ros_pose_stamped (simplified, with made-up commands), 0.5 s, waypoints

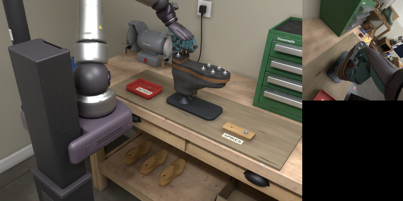R 560 0 242, 0 0 -100, 21 -98 0, 15, tips 17 26 106, 17 68 108, 7 44 68, -10 41 60, -21 40 54. Base. Camera -453 -669 727, 66 55 -51, 65 -76 1
pose: {position: {x: 0.5599, y: 0.0004, z: 0.2417}, orientation: {x: -0.994, y: -0.108, z: 0.001, w: 0.001}}
gripper: {position: 0.0151}
thumb: {thumb_x: 0.0174, thumb_y: 0.0259, thumb_z: 0.1064}
index: {index_x: 0.0172, index_y: 0.0683, index_z: 0.1077}
middle: {middle_x: 0.0066, middle_y: 0.0438, middle_z: 0.0683}
ring: {ring_x: -0.0098, ring_y: 0.0405, ring_z: 0.0602}
little: {little_x: -0.0215, little_y: 0.0398, little_z: 0.0543}
base: {forward: 0.0000, left: 0.0000, turn_left: 0.000}

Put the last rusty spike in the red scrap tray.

pose: {position: {x: 0.5603, y: 0.0062, z: 0.2412}, orientation: {x: -0.859, y: 0.512, z: 0.000, w: 0.000}}
thumb: {thumb_x: 0.0176, thumb_y: 0.0258, thumb_z: 0.1064}
index: {index_x: 0.0174, index_y: 0.0682, index_z: 0.1077}
middle: {middle_x: 0.0066, middle_y: 0.0436, middle_z: 0.0734}
ring: {ring_x: -0.0097, ring_y: 0.0398, ring_z: 0.0657}
little: {little_x: -0.0206, little_y: 0.0389, little_z: 0.0598}
base: {forward: 0.0000, left: 0.0002, turn_left: 0.000}
